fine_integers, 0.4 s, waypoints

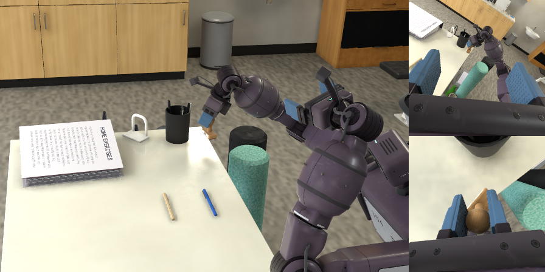R 550 -638 104, 35 -21 -92, -52 -86 0, 29. L 471 -66 422, 28 -96 -7, -92 -29 28, 94. Camera 1036 1093 950, -24 -86 -45, -97 25 4
55034,-63825,10360,28639,-7965,6026,2939,47083,-6648,42218,15635,-8549,11762,9400

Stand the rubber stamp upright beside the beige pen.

66318,-53239,10287,28691,-7749,5992,1,47348,-6633,42119,15645,-8528,11737,9400
